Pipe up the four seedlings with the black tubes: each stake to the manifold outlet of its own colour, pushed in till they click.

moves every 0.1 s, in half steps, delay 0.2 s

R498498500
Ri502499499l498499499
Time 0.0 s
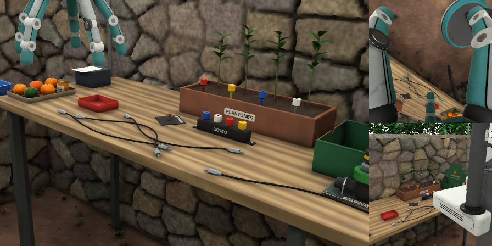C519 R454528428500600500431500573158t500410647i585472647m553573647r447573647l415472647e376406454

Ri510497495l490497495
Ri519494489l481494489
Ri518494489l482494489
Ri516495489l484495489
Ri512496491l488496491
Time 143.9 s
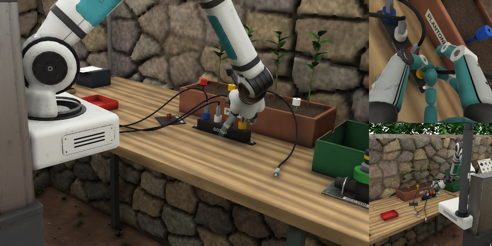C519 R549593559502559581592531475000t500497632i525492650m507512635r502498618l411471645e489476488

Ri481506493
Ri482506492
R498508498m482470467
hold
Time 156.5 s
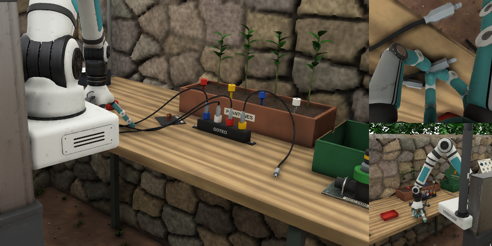C519 R435615572500600499450501587005t500488631i600467639m507510631r496506631l396466637e434467516

R476476552500540502500t500510493i499500500m494492494r506492493
R474480560500542502500i499500500l503501502
R476484562502542500500t500511492i498501501m494491493r507491492
R480486564502540500500t500513490m493490491r508490490
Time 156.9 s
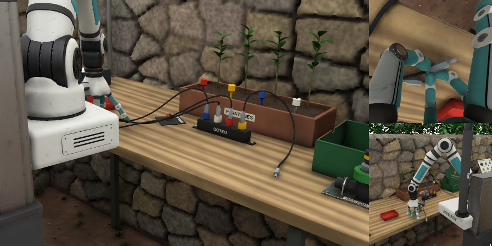C519 R431610580500600499472501596005t500488631i595469643m507510631r496506631l401468640e432468517

R484484562500536500500t500514489i497501502m492489490r508489489
R488484558500532500500
R494484554502530500500t500510492i498501501m494491493r506491492
R498484548502530500500t500509493i499500500m495492494r506492493
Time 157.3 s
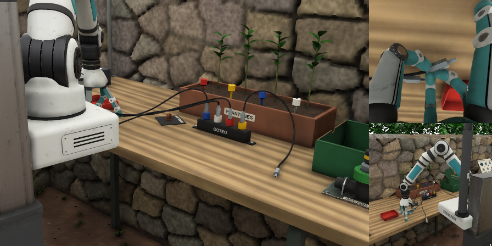C519 R426607595500600499502501600005t500488631i593470644m507510631r496505631l403469642e430472523

R498486538502524500500
R498490526502516500500i499500500
R500494512500508500500
R500496502i498501501
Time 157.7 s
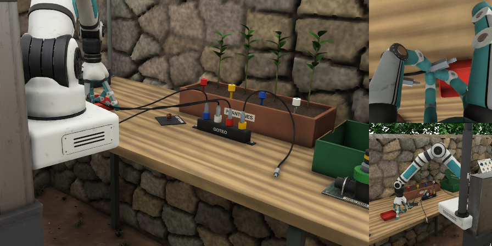C519 R425604606500600500524500597005t500488631i591470645m507510632r496506632l402469642e429476528

Rt500511491m494491492r507491491
Rt500513490m493490491r507490490
Rt500514489m492489490r508489489
R500498500502504504500
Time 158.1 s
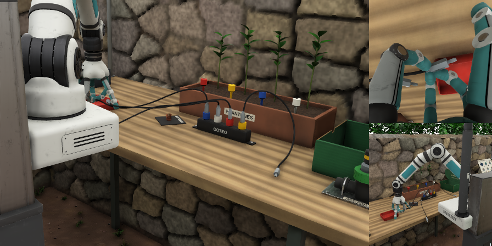C519 R425604608500600499527501596005t500488631i590471645m507510632r496506632l402469642e429477529

R502498500504512508500
R506498502508522514500
R506496504510534520500t500510492i499500500m494491493r506491492
R508496506510542520500t500509493m494492494r506492493
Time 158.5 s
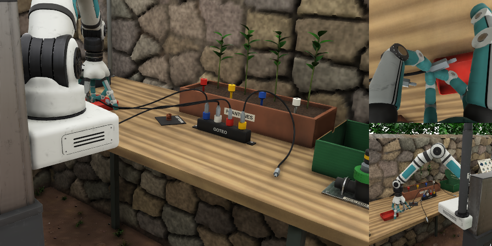C519 R425604608497600501531500595005t500488631i589471645m507510631r496506631l402469642e430476529

R508498510508546514500t500510492m494491493r506491492
R508500510508548510500t500512490i501500500m493490491r507490490
R508498512508548508500t500513489m492489490r508489489
R508496514506548506500t500514488m492488489
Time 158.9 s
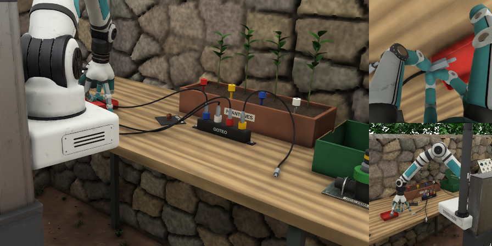C519 R427604611486598510558500581005t500488632i588471646m507510632r496506632l403469642e434475527

R508496514502550504500
R508496514500550502500
R510496514502548500500
R510496512502542500500
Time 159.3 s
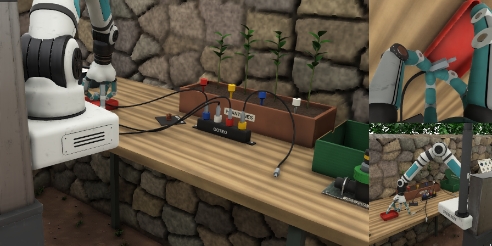C519 R428604615487597520584501554005t500488631i589471645m507510632r496505632l403469642e434474526

R506496508502530500500
R504498504500518500500t500512490m493490491r507490490
R502498500500508500500t500510493i499500500m494492494r506492493
hold
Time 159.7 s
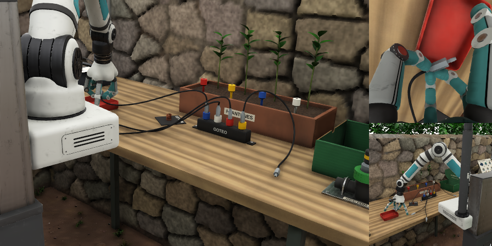C519 R430603618493597523597501526005t500488631i589471645m507510632r496505632l403469642e433475527

Rm494492493
Rt500510492
R506492498
R516484496500502500500
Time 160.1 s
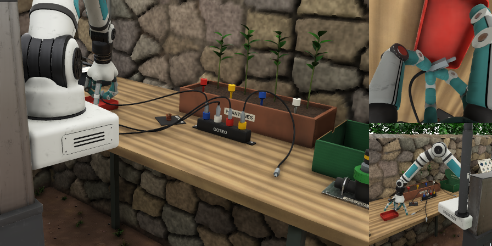C519 R431603618494597523597501522005t500488632i588471646m507510632r496506632l403469642e433475527

R532466498496510500500
R550446500492522502500
R564430506490536506500
R572418510488554508500
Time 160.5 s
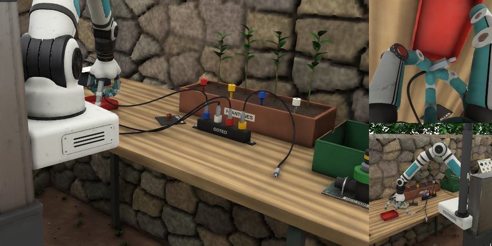C519 R435600618495597522598501519005t500488632i588471646m507510632r496506632l403469642e435474525

R576412510490568510500t500511491i501500500m494491492r507491491
R580414506494576512500t500513490m493490491r507490490
R586420500502578514500t500514489m492489490r508489489
R590426492510578518500t500514488m492488489r509488488
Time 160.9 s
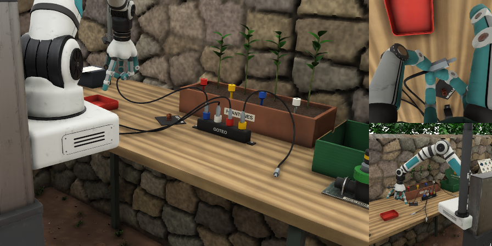C519 R450583621496599517598507480005t500488632i588471645m507510632r496506632l403469642e440471522

R596434480514576522500t500514488
R600444472518572524500
R602452468520568528500
R604460462522562530500
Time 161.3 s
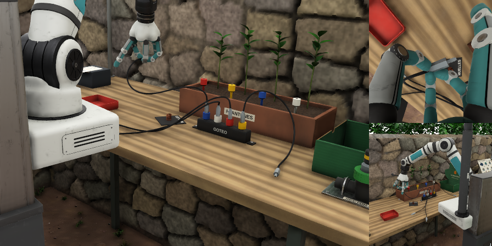C519 R470567620494597525567522430005t500488632i589471645m507510632r496505632l404469642e446467514

R606468458522558532500
R608476454522554534500
R610482452522548536500
R608490450522544538500
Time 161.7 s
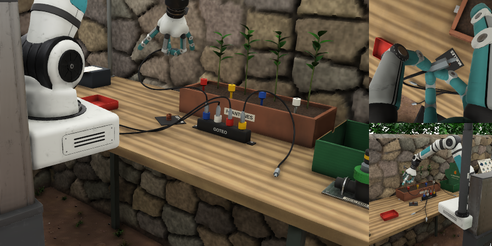C519 R493558613488589544519545413004t500488632i589471645m507510632r496505632l404469642e453463504

R608498450520540538500
R608504452520538538500
R608512452520534538500
R606520454518530538500
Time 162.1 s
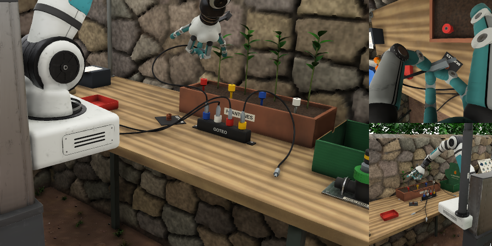C519 R518555603483576562474558422004t500488632i589471645m507510632r496505632l404469642e463464499

R606528458516526536500
R604538462514524536500t500513489m492489490r508489489
R596544468512520532500t500514488m491488489r508488488
R584548476510516526500
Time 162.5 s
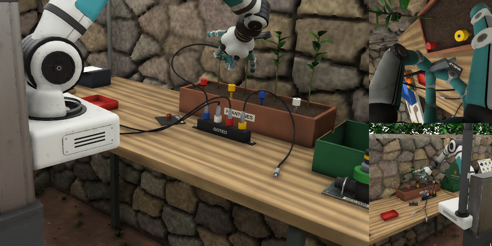C519 R542559594479561576441554440004t500488632i589471645m507510632r496505632l404469642e479473498

R564542482506512520500t500513489i499500500m492489490r508489489
R540530490504508512500t500512491m493491492r507490491
R520514496t500510492m494492493r506491492
R506504498500502502500
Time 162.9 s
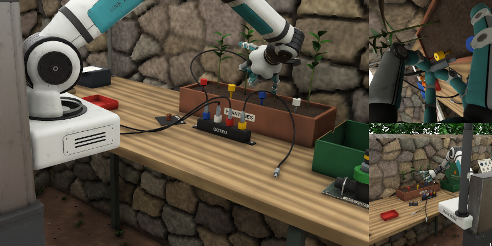C519 R561569589476551583423543452004t500488632i589471646m507510632r496505632l404469642e495487499

Ri501500500
hold
hold
hold
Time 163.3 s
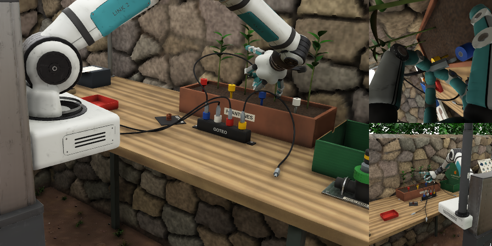C519 R564572589477550584421541454005t500488632i588471646m507510632r496505632l404469642e497490499

hold
R496498498
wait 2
R498498500
hold
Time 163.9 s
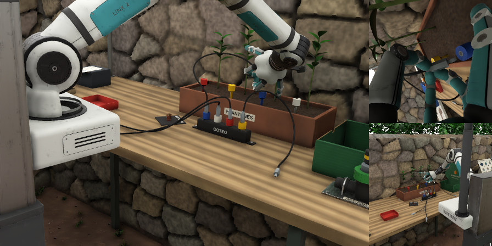C519 R563572589477550584421541454005t500488632i589471646m507510632r496505632l404469642e497490499

Rt500510492r506492492
R498506500t500509494m495493495r505493494
R500514502502500500500t500508494m496494495
R498514504t500507495r504494495
R494512504m496494496
R492510504t500507495
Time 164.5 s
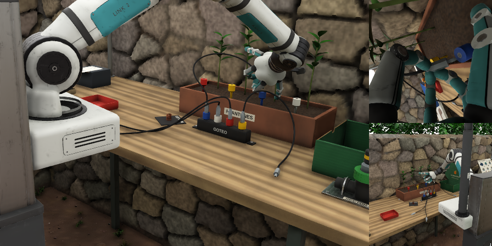C519 R563573589477549584421541454005t500488633i589471646m507510632r496506633l404469642e498491499

R492508502m496495496r504495495
R496506498t500506495
R502506494
R504504494
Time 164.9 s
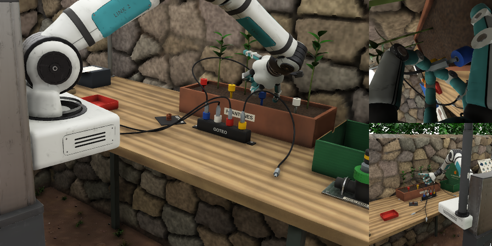C519 R562576591477549584421541454005t500488633i589471646m507510633r496506633l404469642e498492500

R504500494
R506496492500500498500
R510494488t500508494m496494495r505494494
R512494486500500498500t500509494m496493495r505493494
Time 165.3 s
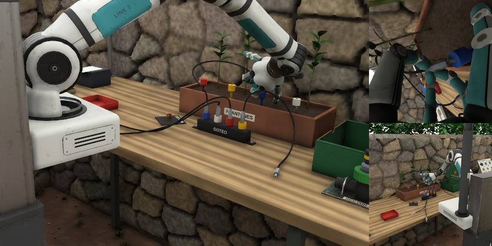C519 R563577590477549584421541454006t500487633i589471646m507510632r496506633l404469642e499493500

R514494484498500498500
R516496484496500496500
R516498484496500494500
R514502484496500492500
